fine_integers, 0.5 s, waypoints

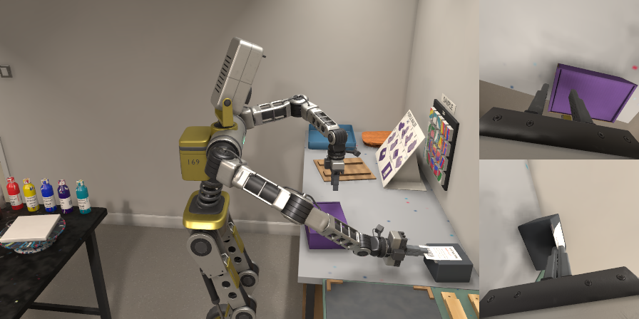R 730 -280 80, 99 4 -13, 13 0 99, 0. L 471 60 155, 0 0 -100, 4 -100 0, 40. Base. Camera 243 -1531 961, -9 91 -40, 100 8 -3
72991,-28020,7995,12846,13339,11754,0,47141,6009,15470,31360,697,19,4000,0,0,0

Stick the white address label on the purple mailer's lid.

70156,-28111,14414,12897,13354,11737,0,47140,6017,15476,31341,694,31,4000,0,0,4
